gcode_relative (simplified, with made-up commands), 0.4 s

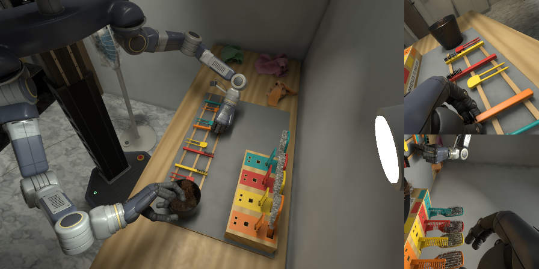R 626 -95 252, 72 51 -47, -37 86 35, 34, tips 15 22 124, 23 71 125, 6 71 125, -10 41 66, -21 39 60. L 423 334 40, -15 -17 -97, -40 91 -10, 6, tips 15 -36 125, 22 -58 125, 4 -57 125, -10 -40 67, -21 -39 60. Base. Camera 815 -242 850, -40 49 -78, 75 66 4

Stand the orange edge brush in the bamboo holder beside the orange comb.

T1 G91 G1 X-0.2 Y0.3 Z0.1
T2 G91 G1 X39.7 Y-32.2 Z58.0 A9.3 B-15.2 C-3.0 S0.0
